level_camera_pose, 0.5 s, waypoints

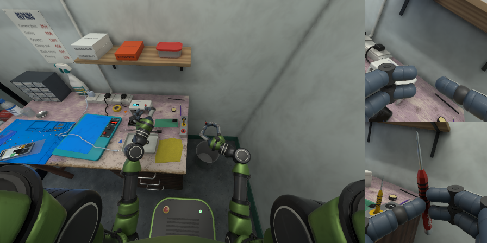R 135 547 414, -37 -18 91, 89 -34 29, 1, tips 0 -9 129, 12 9 131, -12 9 131. L -212 468 458, -28 2 96, 86 -43 26, 20, tips 0 19 130, 12 -18 131, -12 -18 131. Base. Head 2 52. Camera 1328, 0 78 62, 100 0 0
R534637353463482591589466529001t500500500i500500500m500500500 L447617364472502596586457526020t500500500i500500500m500500500 B500500500 E500500

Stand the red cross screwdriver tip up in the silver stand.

R515631358458490590590484540000t500503498i500497499m500498499 Lt500501500 E499500
